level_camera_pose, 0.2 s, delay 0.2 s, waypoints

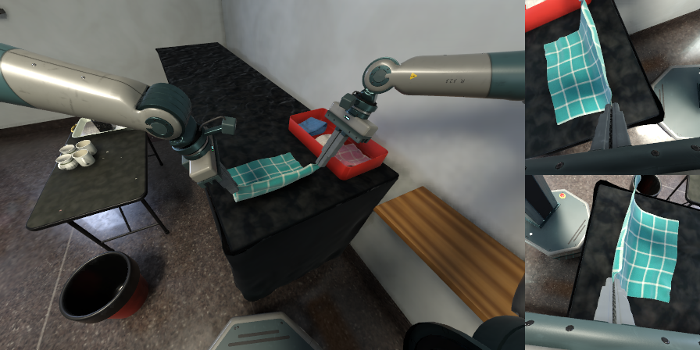R 184 395 439, -34 94 -8, -46 -9 88, 2. L -81 395 335, 30 94 17, 25 9 -97, 2. Base. Head -6 46. Camera 523, 0 72 69, 100 0 0
R546599360466594492454491588002 L480599334530594517525509403002 B500500500 E500500

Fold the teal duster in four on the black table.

R541594375464593492460493592000 L475594349532593518531507405000 B500500501
